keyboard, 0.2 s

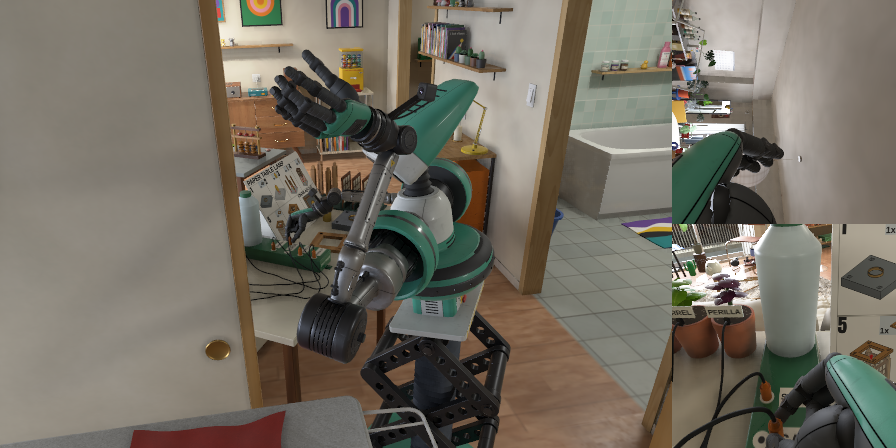R -185 796 1602, -38 79 -49, -78 1 62, 2, tips 15 34 124, 17 57 124, 6 45 63, -10 43 56, -22 42 51. L -53 90 726, -71 -71 5, 17 -11 98, 96, tips 15 12 123, 21 -106 124, 4 -106 125, -13 -107 122, -28 -104 102. Base. Camera 891, -1 42 91, 100 3 0

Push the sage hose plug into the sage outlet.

R> a4 f1 s5 x2 thumb 1 0 0
